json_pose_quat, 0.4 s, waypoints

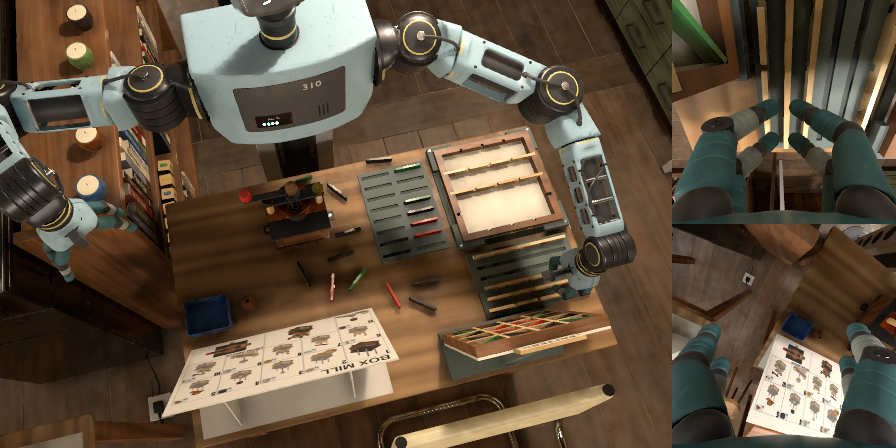R 287 -393 353, 0 0 -100, -50 87 0, 112, tips 19 -66 131, 19 66 131, -19 66 131, -19 -66 131. L 491 502 58, -1 -1 -100, -100 0 1, 8, tips 19 12 131, 19 -12 131, -19 -12 131, -19 12 131. Base. Camera 686 -37 1232, -35 6 -93, 23 97 -2
{"right": {"position": [0.287, -0.393, 0.353], "rotation": [0.000, 0.257, -0.966, 0.001], "gripper": 0.112, "thumb": [0.019, -0.066, 0.131], "index": [0.019, 0.066, 0.131], "middle": [-0.019, 0.066, 0.131], "ring": [-0.019, -0.066, 0.131]}, "left": {"position": [0.491, 0.502, 0.058], "rotation": [0.009, 0.707, -0.707, 0.000], "gripper": 0.008, "thumb": [0.019, 0.012, 0.131], "index": [0.019, -0.012, 0.131], "middle": [-0.019, -0.012, 0.131], "ring": [-0.019, 0.012, 0.131]}, "base": [0.000, 0.000, 0.000]}

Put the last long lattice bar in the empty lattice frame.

{"right": {"position": [0.286, -0.394, 0.353], "rotation": [0.000, 0.257, -0.966, 0.000]}, "left": {"position": [0.512, 0.506, 0.045], "rotation": [-0.002, 0.706, -0.708, -0.002], "thumb": [0.019, 0.012, 0.132], "ring": [-0.019, 0.013, 0.131]}}
